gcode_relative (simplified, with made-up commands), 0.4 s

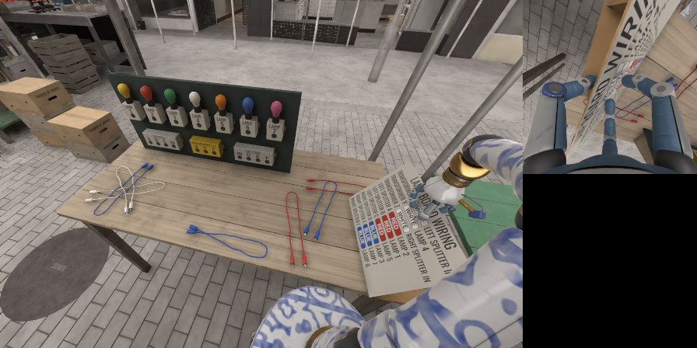R 495 -237 231, -1 1 -100, -1 100 1, 42, tips 0 -29 147, 25 14 146, -25 14 146. Base. Head 14 46. Camera 18 171 775, 68 17 -72, 25 -97 0

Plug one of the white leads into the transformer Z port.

G91 G1 X0.2 Y-23.3 Z40.2 A0.0 B0.0 C0.0 S18.9
M100 (thumb) 0.0 10.8 -3.6
M100 (index) -12.9 -7.4 -5.1
M100 (middle) 12.3 -7.4 -5.2
